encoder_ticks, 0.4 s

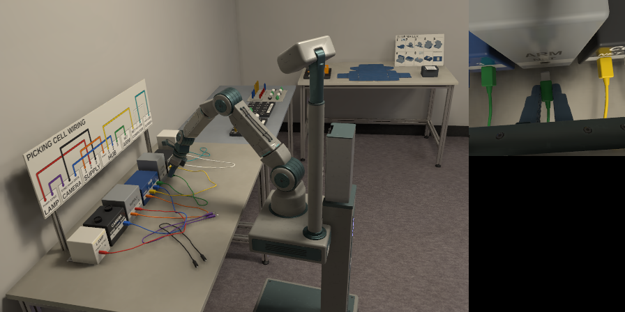R joints 10 37 -6 98 34 23 -49, 679 -122 49, 45 5 -89, 11 -99 0, 15. Torso joints 484. Base. Camera -282 1405 980, 34 -83 -44, -94 -34 -8
2158,2468,1975,3159,2433,2313,1493,15,484,0,0,2048

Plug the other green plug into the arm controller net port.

2128,2487,1944,3122,2414,2338,1532,0,484,0,0,2048
